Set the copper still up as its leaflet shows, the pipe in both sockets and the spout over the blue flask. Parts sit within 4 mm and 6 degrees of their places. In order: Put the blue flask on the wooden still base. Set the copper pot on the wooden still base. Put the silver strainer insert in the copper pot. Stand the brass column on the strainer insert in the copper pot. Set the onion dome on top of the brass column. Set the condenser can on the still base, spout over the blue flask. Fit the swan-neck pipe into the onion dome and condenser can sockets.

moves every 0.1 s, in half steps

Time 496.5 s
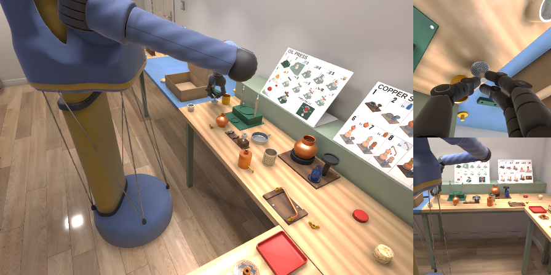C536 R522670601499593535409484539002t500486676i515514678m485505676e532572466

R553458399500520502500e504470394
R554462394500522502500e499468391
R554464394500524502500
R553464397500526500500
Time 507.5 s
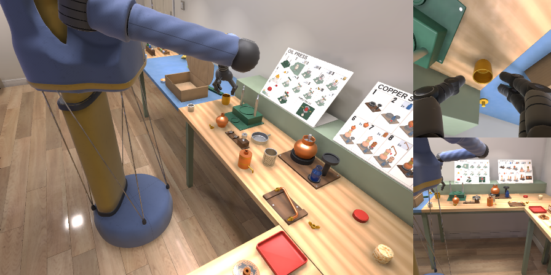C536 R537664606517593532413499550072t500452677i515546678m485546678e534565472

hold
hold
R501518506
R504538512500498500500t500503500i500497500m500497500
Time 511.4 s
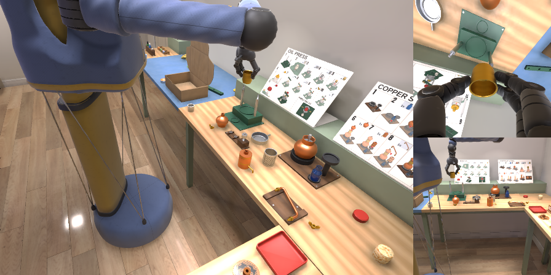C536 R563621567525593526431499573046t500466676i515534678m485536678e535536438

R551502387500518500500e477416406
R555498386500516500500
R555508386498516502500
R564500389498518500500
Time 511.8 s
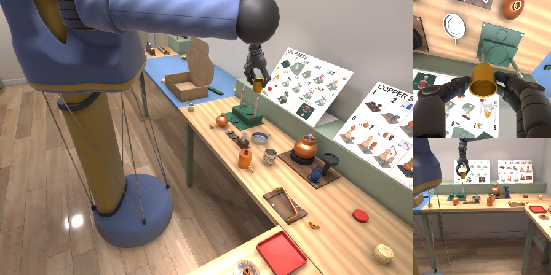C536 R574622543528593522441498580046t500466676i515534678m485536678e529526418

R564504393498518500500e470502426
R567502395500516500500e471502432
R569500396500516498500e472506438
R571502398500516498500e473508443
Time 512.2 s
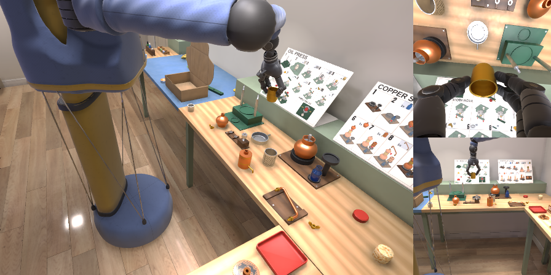C536 R587623522530593519450498586046t500466676i515534678m485536678e523526404

R573506398498516500500e474506451
R575504397498516500500e477504459
R575506399500516498500
R576504401500514498500e478526463
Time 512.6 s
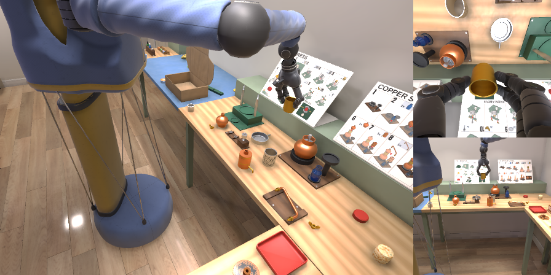C536 R605625497532594515461498592046t500466676i515534678m485536678e517527395

R574512402500514498500
R574520403498512498500
R571530410498512498500
R549552440500510498500
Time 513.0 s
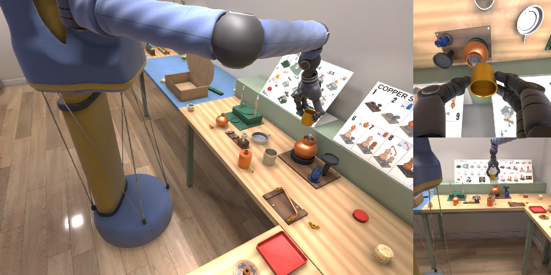C536 R620630475533594512470498595046t500466676i515534678m485536678e515532390

R524566472500508498500
R507558495e506534511
R501536504e503520508
R497514507
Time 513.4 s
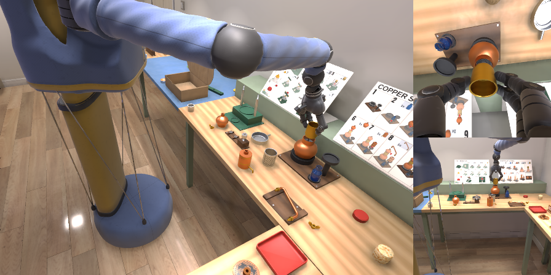C536 R624641471533594511473498596046t500466676i515534678m485536678e515538391

hold
hold
hold
hold
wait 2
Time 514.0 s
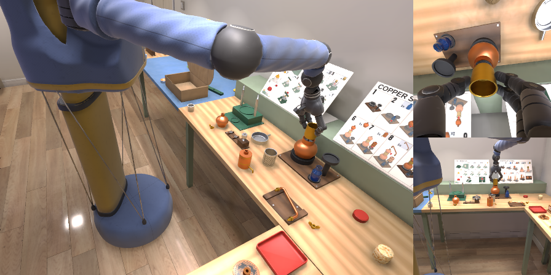C536 R624643471534593511473499596046t500466676i515534678m485536678e515539391

R497494505
hold
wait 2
R498498502
R498502502
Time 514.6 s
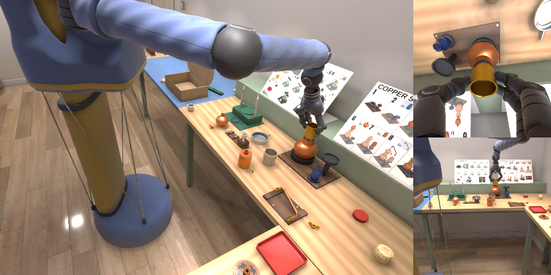C536 R624643472534593511473499596046t500466676i515534678m485536678e515539391

R498506502
R498506502502500500500
R498506502
R498506500500500500500
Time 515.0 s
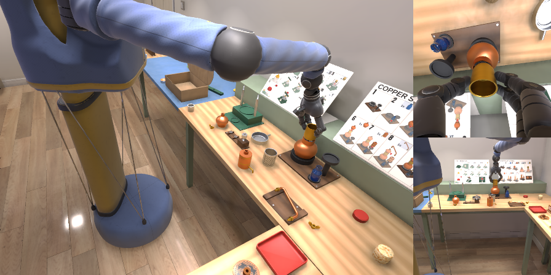C536 R624645472534593512473498596046t500466676i515534678m485536678e515540391

R496506501
R496504503
R496506503
R498506502
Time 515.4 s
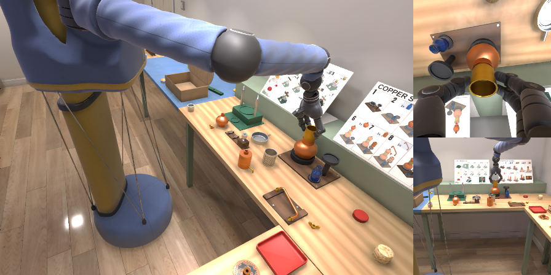C536 R624647472534593511473498596046t500466676i515534678m485536678e515541392

R498506502
R498506502
R496504503
R498496502
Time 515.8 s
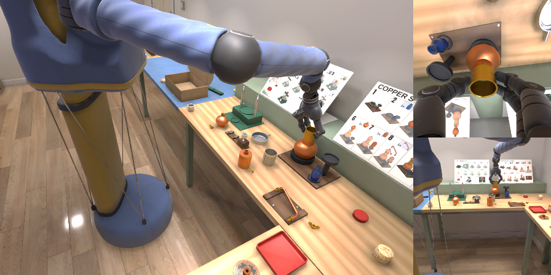C536 R624648472534593511473498596046t500466676i515534678m485536678e515542392

R498496502
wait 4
Rt500515496i500486496m500488497
Rt500507499i500494499m500495499
Rt500499500i500501500m500501500
Rt500498500i500502500m500502500
Rt500497500i500503500m500503500
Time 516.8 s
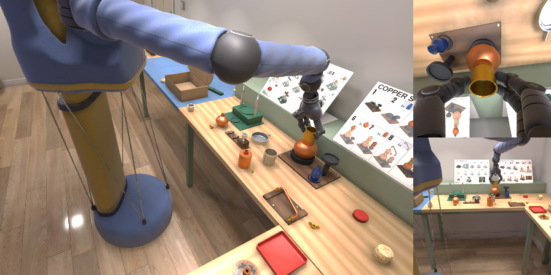C536 R624648472534593511473498596049t500465677i515536678m485537678e515542392

Rt500497500i500504500m500504500
R496498503t500497500
Rt500496500m500501500
hold
hold
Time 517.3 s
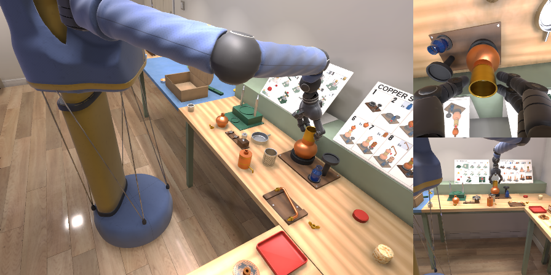C536 R624648472534593511473498596058t500459676i515540678m485540678e515542392

Rt500498500i500502500m500501500
R492482499t500496500i500504500m500503500
R486462498t500498500i500502500m500501500
R474438500500498500500t500491500i500509500m500509500
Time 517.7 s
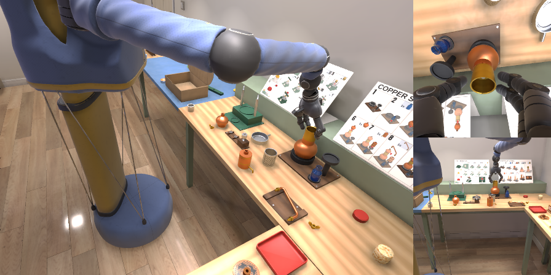C536 R622644471534593511473498596063t500457676i515542678m485542678e514541390

R460420506500494500500t500486500i500514500m500514500
R439430526500488500500
R413462550498484502500i500508500e489482483
R397492565498480502500e492494489
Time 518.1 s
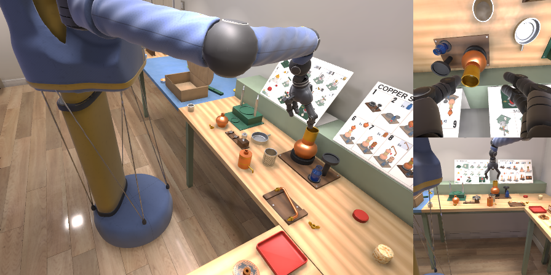C536 R608633478533593514464499593089t500443676i515555678m485555678e511535385

R396506571500478502500e492502489
R394514571500478502500e495514495
R396510571500476502500
R396518571500474502500
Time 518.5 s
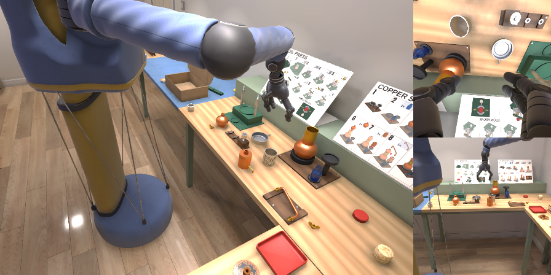C536 R586635493530593519449499586090t500443676i515555678m485555678e509535383

R396520571500474502500
R396520571500474502500e506516511
R397522569500474502500
R397524569500474502500
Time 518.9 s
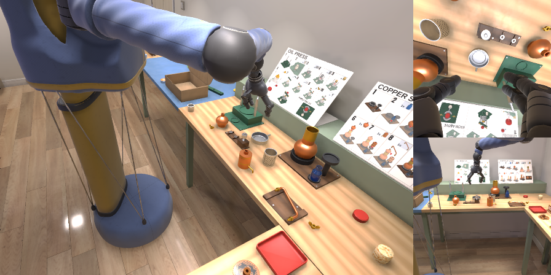C536 R568639506527594523436499577090t500443676i515555678m485555678e511539385

R397530567498474502500
R399528566498476500500e516526528
R399532566500478500500e517526532
R399532566500478502500e518532536
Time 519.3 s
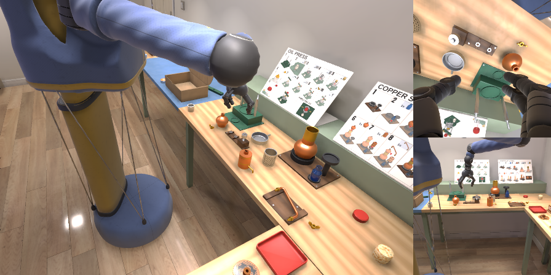C536 R547646520522594527424500565090t500443676i515555678m485555678e515544392

R401534566500478502500e519538542
R409538563500482502500e519538544
R416544558500484502500
R446542543500490500500
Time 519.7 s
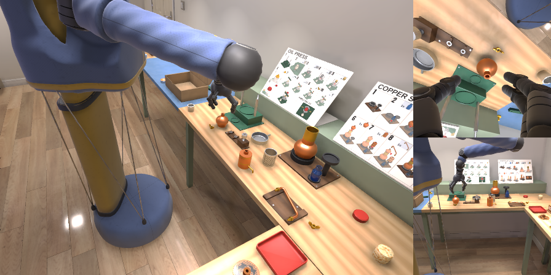C536 R526656534517594529415499553090t500443676i515555678m485555678e520552402

R477540524500494500500
R498526510
hold
hold
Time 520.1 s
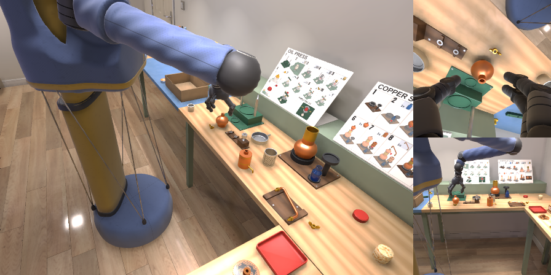C536 R525661536517594530414499551090t500443676i515555678m485555678e520557405

hold
R503516508
R508534513
R509548517
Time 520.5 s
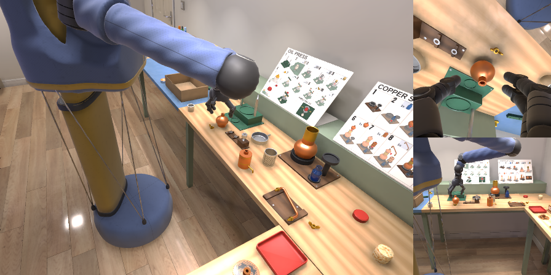C536 R527666538517594530414499551090t500443676i515555678m485555678e520560406

R509552517t500503500i500497500m500497500e496536511
R507552517t500505500m500496500e498530512
R507546517t500504500e496532513
R504534514t500501500i500499500m500499500e495528507
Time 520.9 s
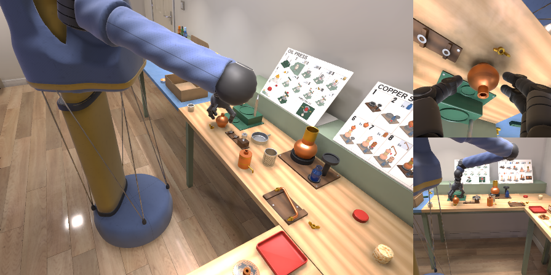C536 R529677541516594530414499551083t500447676i515553678m485552678e520566410

R502522510t500507500i500494500m500494500
R501510506t500502500i500497500m500497500
Rt500506500i500496500m500495500
Rt500499500i500500499m500501500
Rt500504500i500496500m500496500
Rt500505500i500495500m500495500
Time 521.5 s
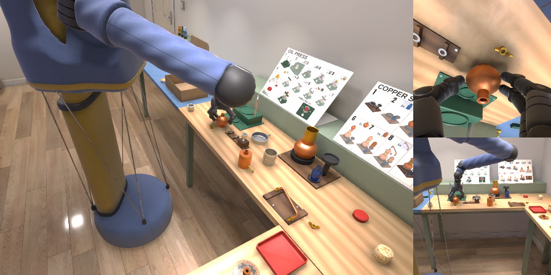C536 R529679542517594530414499551075t500451677i515549678m485548678e520569411

Rt500505500i500495500
Rt500505500i500495500m500495500
Rt500501500i500499500m500499500
Rt500507499i500495499m500495499
Rt500514498i500490499m500490499
Rt500519496i500486498m500486498
Ri500486498
Rt500519496i500484498m500485498
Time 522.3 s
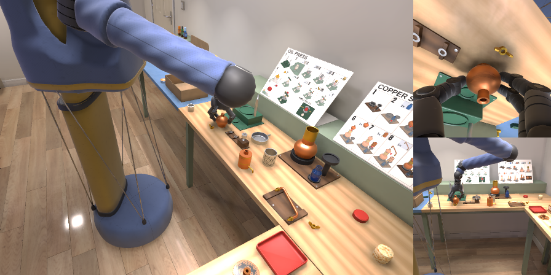C536 R529679542517594530414499551065t500456676i515544678m485543678e520569411

hold
hold
R498474502
R502448500500502500500
R522424484500508500500
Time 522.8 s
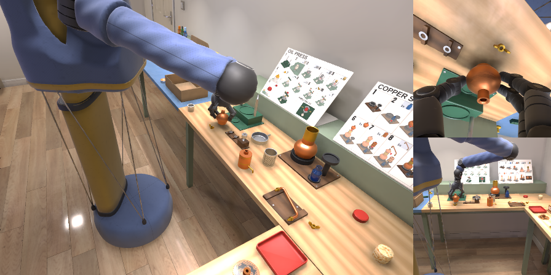C536 R530672541517594530415499552065t500457676i515544678m485543678e521566410

R546412469500512500500e501432469
R569416451500516500500
R586430440500518500500
R595440433498522500500
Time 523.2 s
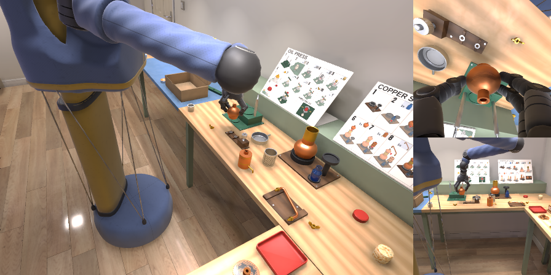C536 R545657530520594528422499562065t500457676i515544678m485543678e519553402

R597444434498522500500
R595446435500524500500e481460458
R593448435500524498500e482462460
R597448432500524498500e485462470
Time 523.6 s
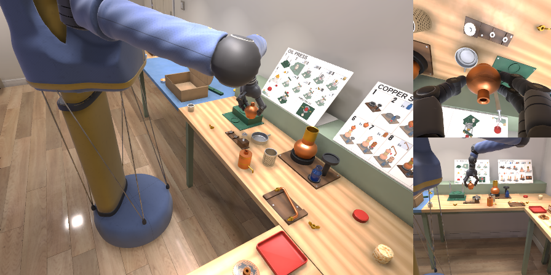C536 R566646515525594524434499575065t500457676i515544678m485543678e516544393

R597452432500526498500
R599452432500526498500
R599454432498526498500
R599456432498524500500e497474492
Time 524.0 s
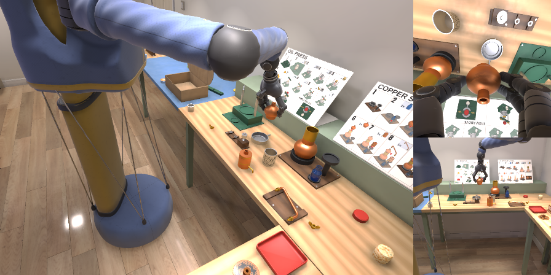C536 R587637499529594519449499586065t500457676i515544678m485543678e513538389

R599458432500524498500e497476494
R599460432500524498500e500478498
R598462430498522498500
R600462430498520498500
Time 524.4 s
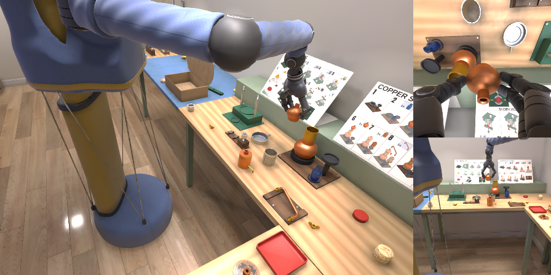C536 R608629484531594514463498593065t500457676i515544678m485543678e513533389

R597468432500518498500
R582486445500516498500
R561506460498512498500
R529520481
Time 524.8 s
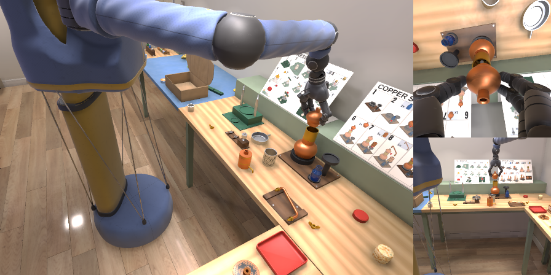C536 R624629472532594511473498596065t500457676i515544678m485543678e515532392

R508524497e503512506
R496516503
hold
hold
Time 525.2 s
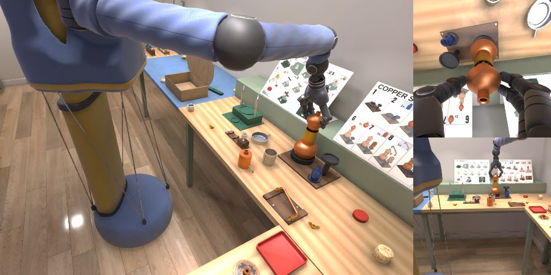C536 R625632472533594510473499596065t500457676i515544678m485543678e516533392

hold
hold
R498498502500500498500
R496500501
R496502501
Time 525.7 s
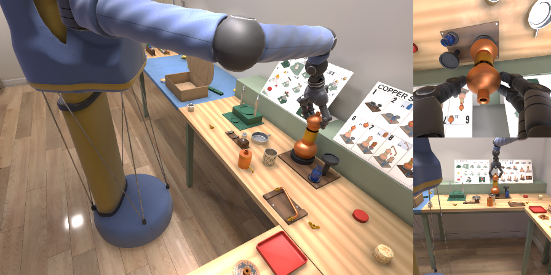C536 R625632472533594510473500596065t500457676i515544678m485543678e515534392

R496502503
R496504503
R496506503
R498506502
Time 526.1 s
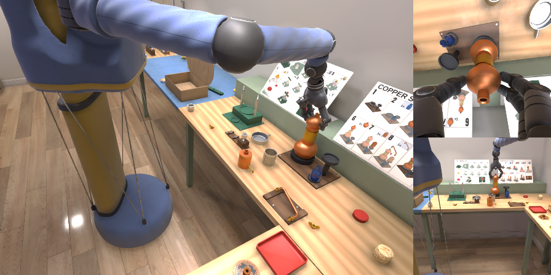C536 R624634472533594510473499596065t500457676i515544678m485543678e515535392

R498506502502500498500
R498506502
R496506501500500500500
R496504503
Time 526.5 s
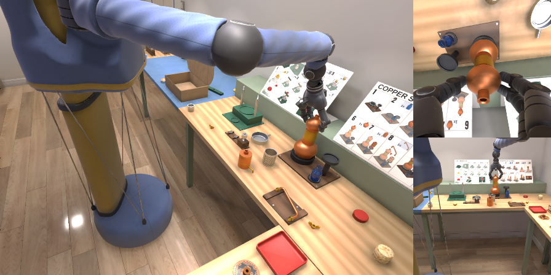C536 R624636472534594511473499596065t500457676i515544678m485543678e515536391

R497504505
R498506502
R498504502
R496496503
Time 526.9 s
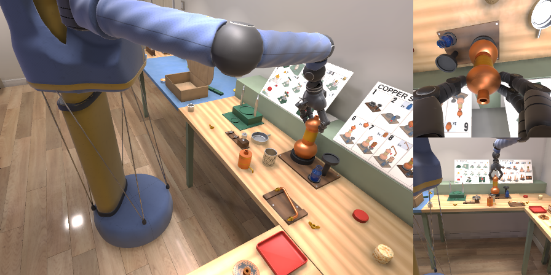C536 R624637472534593511473499596065t500457676i515544678m485543678e515537391

R498496502
hold
R498496500
hold
hold
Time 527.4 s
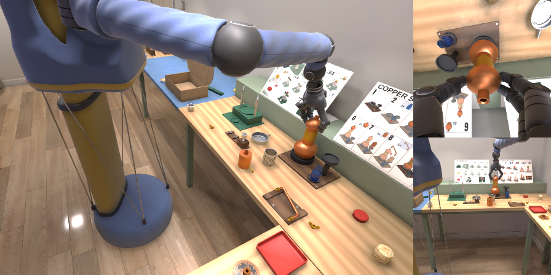C536 R625637472534594511473499596065t500457676i515544678m485543678e515537391

Rt500516497i500487498m500487498
Rt500507499i500494499m500495499
Rt500499500i500501500m500501500
Rt500498500i500502500m500502500
Rt500497500i500503500m500503500
Rt500496500i500504500m500504500
Rt500495500i500504500m500505500
Ri500502500m500503500
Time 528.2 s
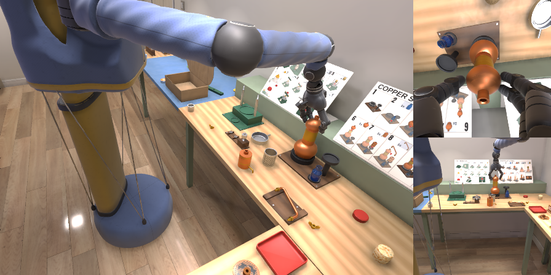C536 R625637472534594511473499596074t500451677i515548678m485548678e515537391

Ri500501500m500502500
R492482501t500496500i500503500m500504500
R484462499
R462450492500496500500i500503500m500503500
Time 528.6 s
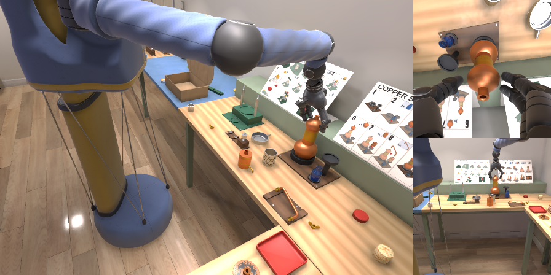C536 R623634471534593510473499596081t500447677i515551678m485551678e514535390

R439452485500492500500t500503500i500497500m500497500
R413474475500484500500i500497500m500497500
R394502470500478500500t500502500i500498500m500498500e442506426
R384526467500472502500t500504500i500497500m500497500e433514421
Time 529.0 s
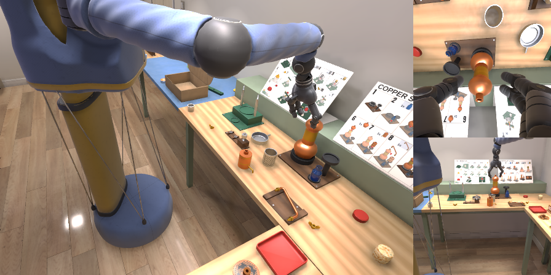C536 R607629467533593514463500593078t500449677i515549678m485550678e504533377

R382532470500470502500t500510499i500492499m500492499e429514422
R384536469500468502500t500502500i500498500m500498500e426520425
R384538469500466502500t500499500e424518429
R386538469500464502500
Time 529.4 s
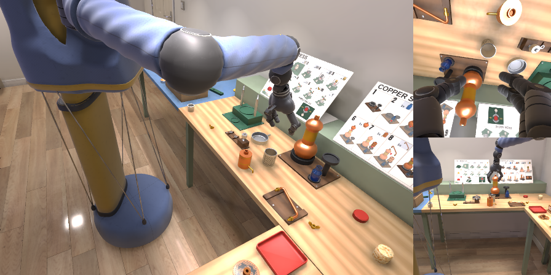C536 R586635461530593519446500584068t500455676i515545678m485546678e489536361

R386542469500466502500i500502500
R386546469500468502500
R388550469500468502500
R399552475500472502500e433516458
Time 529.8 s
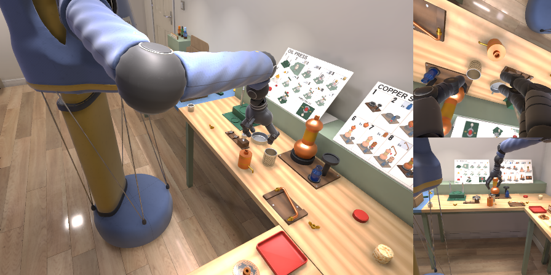C536 R559646454524593526425500566073t500452676i515547678m485547678e472540349

R412556479500478502500
R446550492500486502500
R480544501500492502500
R501524506
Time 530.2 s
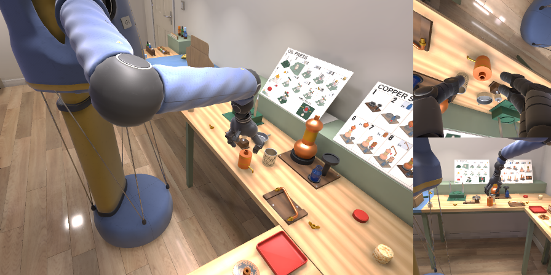C536 R547657452520594529418500557073t500452676i515548678m485547678e465544346

hold
hold
R496496503
hold
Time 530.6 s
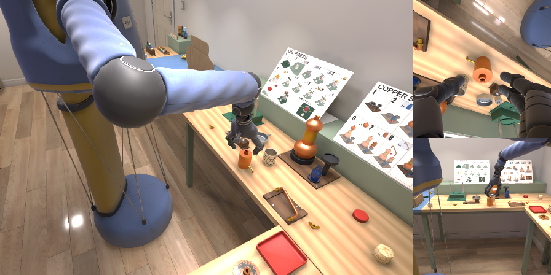C536 R547658452519594529418499557073t500452676i515548678m485547678e466544346

R503510506
R508526511
R511540517
R509548517t500502500i500497500m500497500
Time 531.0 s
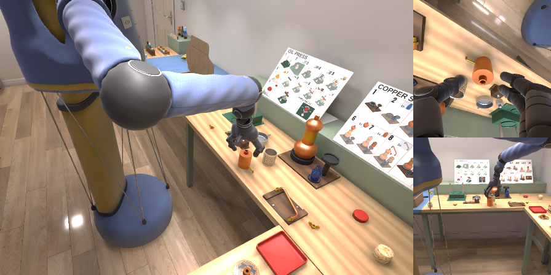C536 R549662453519594529418499557073t500452676i515548678m485547678e469547348

R509546517t500504500e518520513
R506542515500500498500t500502500i500498500m500498500
R504532512t500502500i500498500m500498500
R502524510t500509499i500493499m500493499
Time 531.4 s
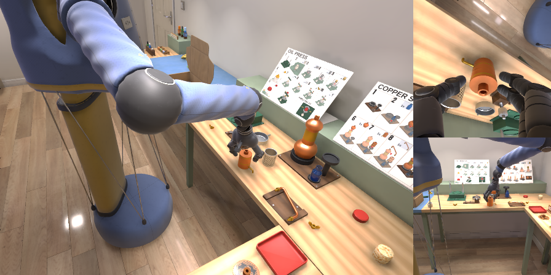C536 R551673456519594529418499557069t500454676i515545678m485545678e472551351

R501510506t500501500i500499500m500499500
R499502504t500508499i500494499m500494499
R498498502t500498501i500500501m500500501
Rt500504500i500496500m500495500
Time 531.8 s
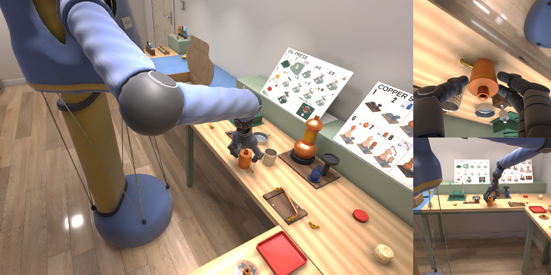C536 R551675457520594529418500557059t500460676i515541678m485541678e473552352

Rt500504501i500496501m500496501
Ri500495500m500495500
Rt500505500i500499500m500495500
Rt500501500i500499500m500499500
Rt500507498i500495499m500495499
Rt500514496i500488497m500489497
Rt500521494i500483496m500484496
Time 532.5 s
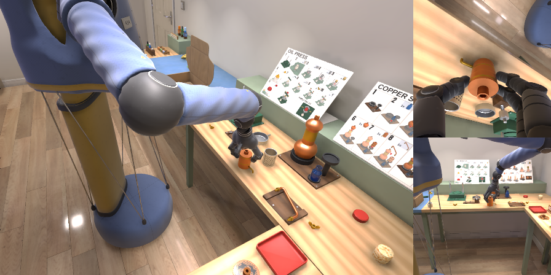C536 R551675457520594529418500557051t500464677i515538678m485537678e473552352

hold
Rm500485497
Ri500484497
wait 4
R498496500
hold
hold
hold
R498472502500502500500
